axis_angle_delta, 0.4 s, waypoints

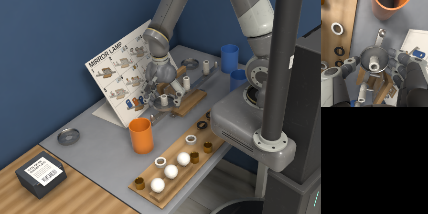R 434 114 112, 1 0 -100, 92 40 1, 83, tips 0 -54 176, 30 43 178, 0 52 178, -30 44 178. Base. Camera -428 796 948, 62 -48 -62, -66 -74 -9

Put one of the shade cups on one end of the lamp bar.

position: 0.0 -0.1 -1.0; rotation: 0.28 -0.96 -0.04 0.2; gripper: 6.8; thumb: 0.0 0.9 0.0; index: 0.0 -0.3 0.0; middle: 0.0 -0.9 -0.1; ring: 0.0 -0.3 0.0
base: 0.0 0.0 0.0
